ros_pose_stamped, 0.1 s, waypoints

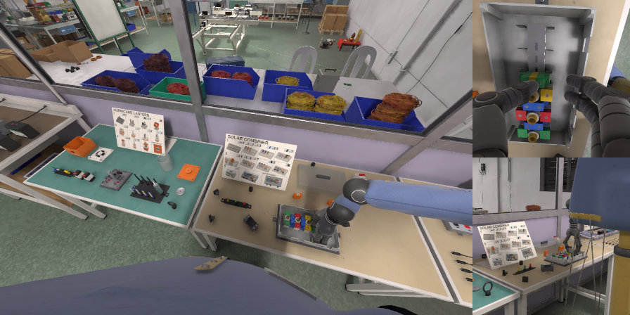R 446 -310 70, 3 0 -100, -100 1 -3, 45, tips 0 -33 175, 15 35 178, -15 34 178. Base. Camera 128 12 904, 62 16 -77, 24 -97 0
pose: {position: {x: 0.4462, y: -0.3104, z: 0.0698}, orientation: {x: -0.704, y: 0.710, z: -0.013, w: 0.010}}
gripper: {position: 0.0452}
thumb: {thumb_x: 0.0000, thumb_y: -0.0333, thumb_z: 0.1750}
index: {index_x: 0.0152, index_y: 0.0345, index_z: 0.1783}
middle: {middle_x: -0.0152, middle_y: 0.0342, middle_z: 0.1782}
base: {forward: 0.0000, left: 0.0000, turn_left: 0.000}

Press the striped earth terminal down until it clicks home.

pose: {position: {x: 0.4457, y: -0.3059, z: 0.0881}, orientation: {x: -0.705, y: 0.709, z: 0.000, w: -0.004}}
gripper: {position: 0.0717}
thumb: {thumb_x: 0.0000, thumb_y: -0.0552, thumb_z: 0.1779}
index: {index_x: 0.0152, index_y: 0.0475, index_z: 0.1783}
middle: {middle_x: -0.0152, middle_y: 0.0472, middle_z: 0.1782}
